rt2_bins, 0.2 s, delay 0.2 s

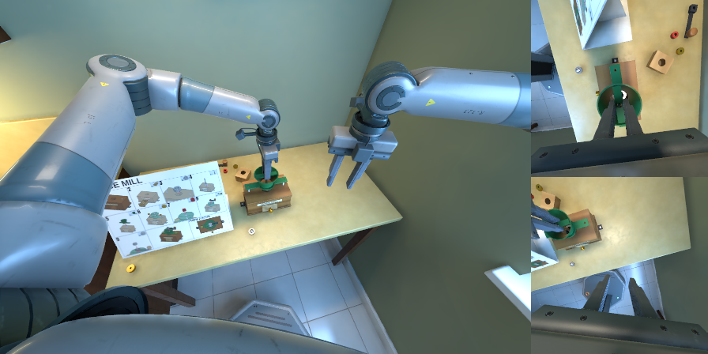R 489 -140 321, 0 0 -100, 0 -100 0, 44. L 607 93 183, 0 0 -100, 91 41 0, 18. Base. Camera 135 13 711, 65 11 -75, 17 -99 0

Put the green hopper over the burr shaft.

0 128 128 128 128 128 128 167 127 128 123 128 128 128 254 128 128 128
